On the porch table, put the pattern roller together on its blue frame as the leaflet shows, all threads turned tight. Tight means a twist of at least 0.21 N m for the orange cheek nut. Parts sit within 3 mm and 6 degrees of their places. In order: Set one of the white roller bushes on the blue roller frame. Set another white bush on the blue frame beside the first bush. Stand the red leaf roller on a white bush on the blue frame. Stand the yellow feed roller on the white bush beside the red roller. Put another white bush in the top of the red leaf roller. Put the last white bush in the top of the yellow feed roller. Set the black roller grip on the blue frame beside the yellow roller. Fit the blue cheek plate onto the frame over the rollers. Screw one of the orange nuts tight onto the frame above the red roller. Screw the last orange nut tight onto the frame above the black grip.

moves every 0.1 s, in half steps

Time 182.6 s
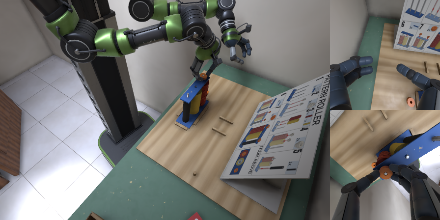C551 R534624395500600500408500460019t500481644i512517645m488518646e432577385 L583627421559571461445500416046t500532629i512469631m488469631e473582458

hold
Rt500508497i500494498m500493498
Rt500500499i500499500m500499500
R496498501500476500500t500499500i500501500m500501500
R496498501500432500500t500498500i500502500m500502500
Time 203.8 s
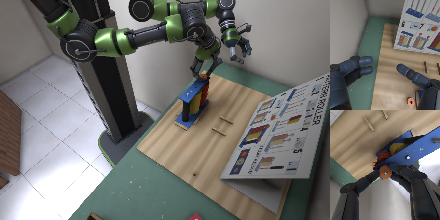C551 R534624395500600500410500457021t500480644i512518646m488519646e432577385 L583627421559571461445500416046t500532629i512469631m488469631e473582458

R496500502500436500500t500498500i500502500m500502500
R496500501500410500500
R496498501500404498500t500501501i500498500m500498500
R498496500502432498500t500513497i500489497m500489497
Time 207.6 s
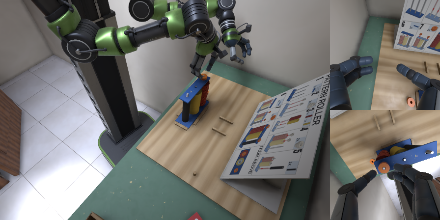C551 R533617394501600498423500436038t500472646i512527647m488527646e433577384 L583627421559571461445500416046t500532629i512469631m488469631e473582458

R408488445479486480500
R386496430475496475500
R380498427472502473500
R378500425470502474500
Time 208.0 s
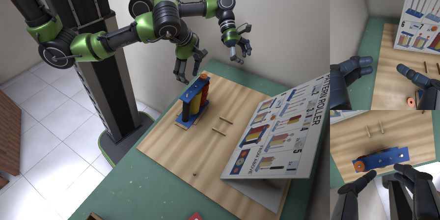C551 R516616383515598485427501431037t500472646i512527647m488527646e411582384 L582627421559571461445500416046t500532629i512469631m488469631e473582458

R379500425471502476500
R381504424470502474500
R382508426470502474500
R382520428468502474500
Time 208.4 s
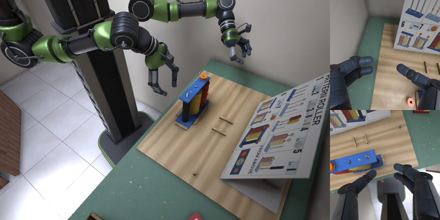C551 R496617370530590469427501432037t500472646i512527647m488527646e382581386 L583627421559571461445500416046t500532629i512469631m488469631e473582458

R384530430468502474500
R391540433470502474500
R397546438473502475500
R417544448477502479500
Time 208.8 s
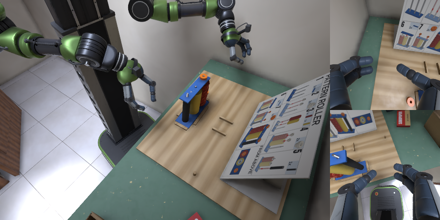C551 R477622358543578454426500432037t500472646i512527647m488527646e359571397 L582627421559571461445500416046t500532629i512469631m488469631e473582458

R436536460482502484500
R463520477487502490500
R482508488
hold
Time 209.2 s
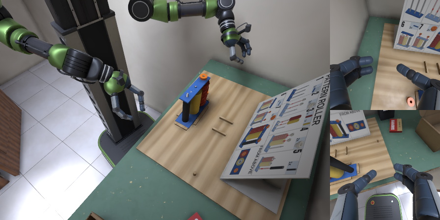C551 R469627353547570447426500433037t500472646i512527647m488527646e354567406 L582627421559571461445500416046t500532629i512469631m488469631e473582458

hold
hold
hold
hold
hold
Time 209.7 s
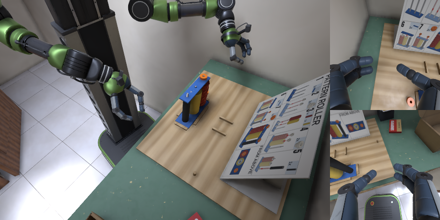C551 R469627353547570447426500433037t500472646i512527647m488527646e354567407 L582627421559571461445500416046t500532629i512469631m488469631e473582458

R502502502 L500500500
hold
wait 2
L500500502
hold
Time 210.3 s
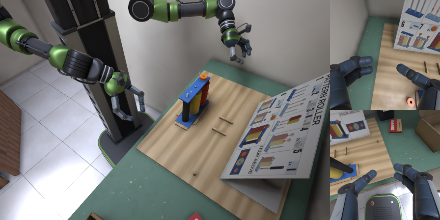C551 R470627353547570447426500433037t500472646i512527647m488527646e354567406 L582627421559571461445500416046t500532629i512469631m488469631e473582458

hold
Lt500502502i500499501m500499501
Lt500512510i500490509m500489509
Lt500527516i500474515m500474515
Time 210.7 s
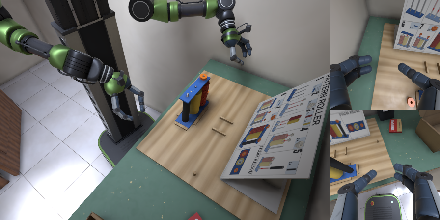C551 R470627353547570447426500433037t500472646i512527647m488527646e354567406 L583627421559571461445500416059t500539636i512462637m488462637e473582458

Lt500536514i500468514m500468514
Lt500530506i500473507m500473507
Lt500516501
Lt500507499i500490499m500491499
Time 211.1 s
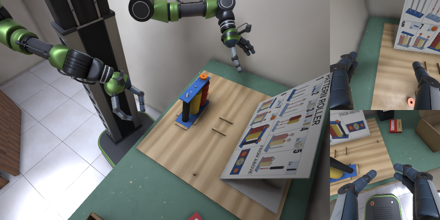C551 R470627353547570447426500433037t500472646i512527647m488527646e354567406 L583627421559571461445500416125t500573646i512431647m488430647e473582458

hold
hold
L490502497501492506500t500491500i500510500m500509500
L477508493502484512500t500488500i500513500m500512500
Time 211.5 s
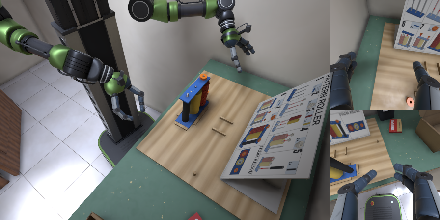C551 R470627353547570447426500433037t500472646i512527647m488527646e354567406 L582627421558572463447499415121t500570646i512432647m488432647e473582458

L464514488501476520500t500489500i500512500m500512500
L454518486501472524500t500489500i500511500m500511500
L450520484502468528500t500489500i500512500m500511500
L448520485502466530500t500489500i500512500m500512500
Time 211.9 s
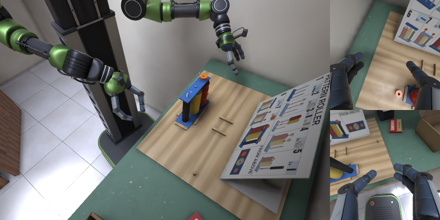C551 R469627353547570447426500433037t500472646i512527647m488527646e354567406 L574631419553581474463494407092t500556646i512447647m488447647e467581460

L450522484502464532500t500489500i500511500m500511500
L450522484502464532500t500489500i500512500m500511500
L450522484502464532500t500489500i500512500m500512500
L448522485502464530500t500489500i500512500m500512500
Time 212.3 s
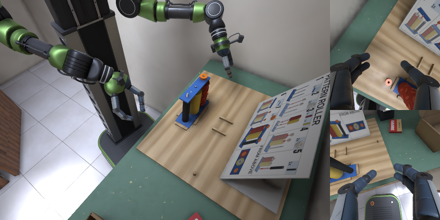C551 R470627353547570447426500433037t500472646i512527647m488527646e354567406 L565635416540590485486490401065t500543646i512460647m488460647e462580463

L448522485502464530500t500489500i500511500m500511500
L448524485502464532500t500494500i500505500m500505500
L450524484502464532500t500495500i500504500m500504500
L450524484502466532500t500496499i500503499m500503499
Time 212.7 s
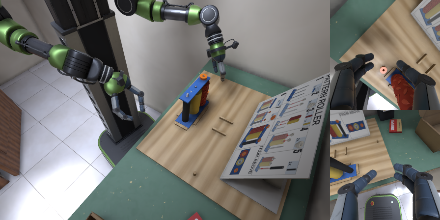C551 R469627353547570447426500433037t500472646i512527647m488527646e354567406 L556639414525597494509492401049t500534646i512468647m488468647e461579467

L450524484502466532500t500491498i500508499m500508499
L450524486502464532500t500497499i500502499m500503499
L452524486502466530500t500501500i500499500m500499500
L456524487502468528500t500503501
